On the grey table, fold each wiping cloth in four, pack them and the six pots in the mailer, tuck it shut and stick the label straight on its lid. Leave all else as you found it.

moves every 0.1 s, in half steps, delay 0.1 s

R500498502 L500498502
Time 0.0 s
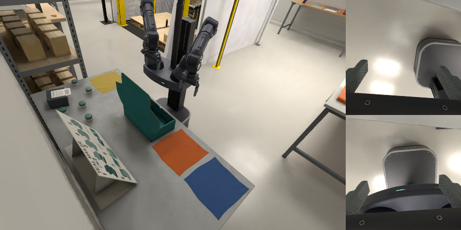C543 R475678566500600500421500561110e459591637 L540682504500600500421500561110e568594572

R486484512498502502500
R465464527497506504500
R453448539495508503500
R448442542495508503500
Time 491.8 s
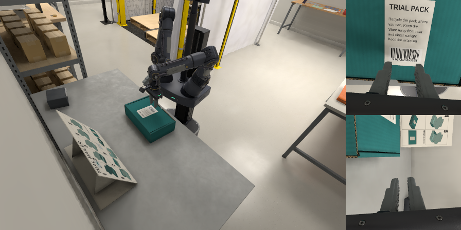C543 R465677511443534425479406473013e496590596 L487687470500600500439500579036e560607490

R456476535500504500540 L551440460500522502540
R456476533500502500540 L553452460497522504540
R454476533500502500540 L558458459497522508540
R454478535500504502540 L564464460496522511536
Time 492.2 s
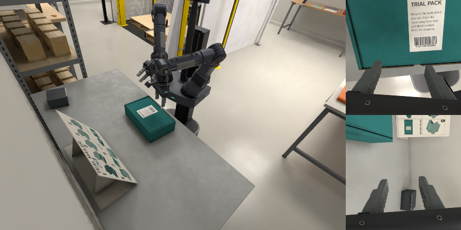C543 R456672518442535426478406473053e481589608 L497674461498600500451499587075e569604493

R454478533500504502540 L569468461496522511500
R454480533500504500528 L573470464496522511500
R452480530500504500500 L575474464496522511500
R450482530500506500500 L581478465496524511500
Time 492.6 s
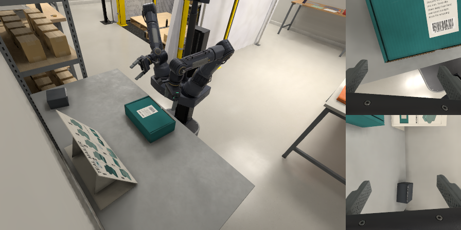C543 R446668524440534427478406473110e462595622 L511667453489599498466498594110e580601500

R448480530e430558567 L587480464498524510500
R450482530498504500500e438562567 L591486465498522510500
R453484529498504500500e455556559 L589492466496520510500
R471488517e480532535 L558496479497514508500
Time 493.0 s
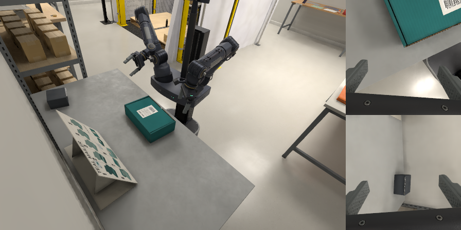C543 R435664530439535429477406474110e447607637 L529663445481598499483498598110e588599508

R491494507500502502500e494512511 L521496493
Re500500498
hold
hold
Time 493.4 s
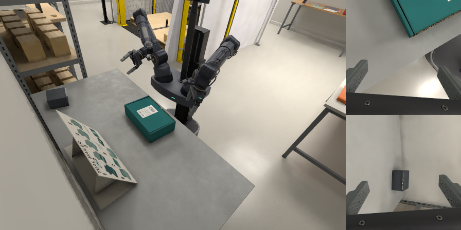C543 R431663532437534430477406475110e444611641 L536663442478597499489499599110e589599510

hold
L502500502
R504500501
L502500500
hold
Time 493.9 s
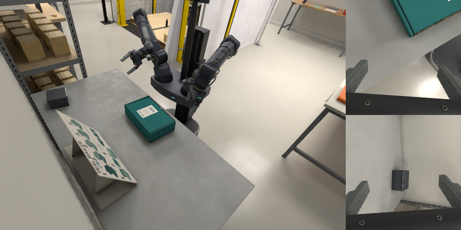C543 R431663532437534430477406475110e445611641 L536663442478598499489499599110e589598510

hold
hold
hold
hold
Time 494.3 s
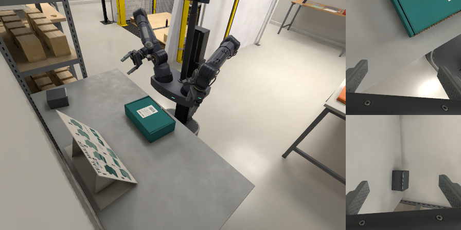C543 R431663532437534430477406475110e445611640 L536663442478598499489499599110e589599510

hold
hold
hold
hold
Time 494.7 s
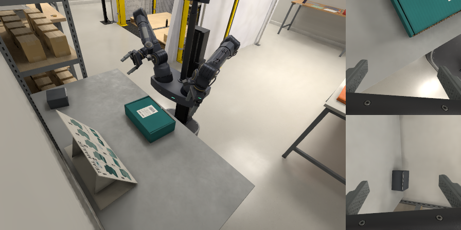C543 R431663532437534430477406475110e445611640 L536663442478598499489499599110e589599510

done
